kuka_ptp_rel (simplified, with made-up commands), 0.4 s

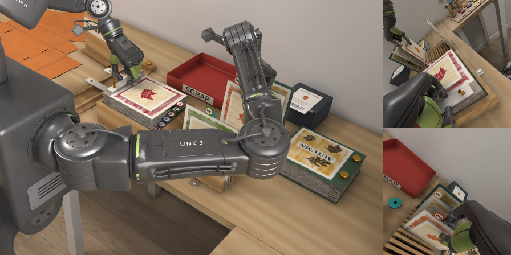R joints 96 53 -80 98 69 -84 46, 549 -275 950, -7 -6 -100, 100 -6 -7, 6, tips 15 35 125, 24 56 126, 7 55 125, -11 43 56, -22 42 51. L joints 103 40 -104 96 124 -54 -46, 465 76 879, 1 0 -100, 0 100 0, 8, tips 17 -30 107, 18 -62 108, 6 -43 65, -10 -41 58, -21 -40 52. Torso joints 299. Base. Camera -381 -715 1632, 66 43 -62, 59 -80 7

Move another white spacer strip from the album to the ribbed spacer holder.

R: PTP_REL {A1 3.38, A2 -2.13, A3 0.10, A4 -3.52, A5 2.29, A6 -2.67, A7 -0.32}
R: GRIP(28.6)
R: SET_thumb({thumb_x -0.2, thumb_y -6.3, thumb_z 0.1})
R: SET_index({index_x -1.1, index_y 8.3, index_z 0.0})
R: SET_middle({middle_x -1.3, middle_y 15.1, middle_z -1.4})
R: SET_ring({ring_x 1.3, ring_y -4.0, ring_z 5.9})
R: SET_little({little_x 0.5, little_y -2.2, little_z 5.2})
L: PTP_REL {A1 0.11, A2 -0.12, A3 0.38, A4 -0.28, A5 0.33, A6 -0.71, A7 -0.42}
L: GRIP(0.0)
L: SET_middle({middle_x 0.0, middle_y -1.0, middle_z -1.5})
L: SET_ring({ring_x -0.5, ring_y -1.3, ring_z -1.1})
L: SET_little({little_x -0.3, little_y -1.1, little_z -0.7})
SET_torso({t1 2.1})
